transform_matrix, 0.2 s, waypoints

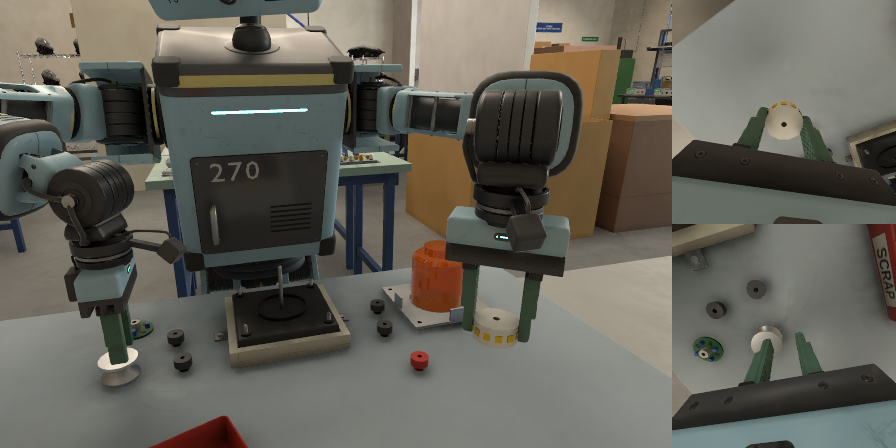R 407 -233 69, 1 0 -100, 100 -1 1, 32. L 614 185 147, 0 0 -100, -65 -76 0, 45. Base. Camera 979 -97 404, -91 26 -31, 28 96 -1
right matrix: 0.009 1.000 0.010 0.407 1.000 -0.009 -0.001 -0.233 -0.001 0.010 -1.000 0.069; gripper: 0.032
left matrix: 0.763 -0.647 0.004 0.614 -0.647 -0.763 -0.001 0.185 0.004 -0.002 -1.000 0.147; gripper: 0.045
base: 0.000 0.000 0.000

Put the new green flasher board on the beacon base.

right matrix: 0.009 1.000 0.000 0.392 1.000 -0.009 -0.004 -0.238 -0.004 0.000 -1.000 0.067
left matrix: 0.763 -0.647 0.003 0.615 -0.647 -0.763 -0.001 0.185 0.003 -0.001 -1.000 0.146; gripper: 0.036
